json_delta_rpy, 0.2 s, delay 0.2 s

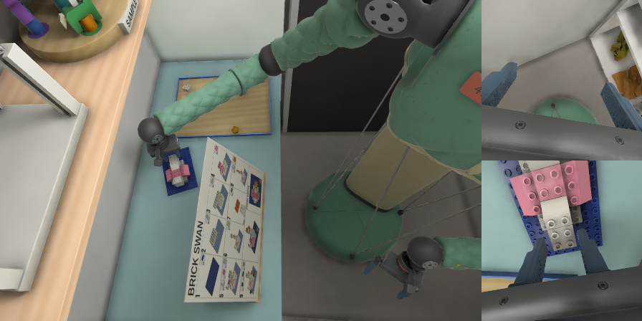R 473 -736 78, 0 -1 -100, 82 -58 1, 40. L 362 143 -11, 50 0 -86, 0 -100 0, 110. Base. Camera 595 -147 1049, -26 -33 -91, -62 77 -11

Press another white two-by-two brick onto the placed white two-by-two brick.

{"right": {"position": {"x": -45.5, "y": -0.5, "z": 3.3}, "rotation": {"roll": 0.0, "pitch": 0.0, "yaw": -6.6}}}
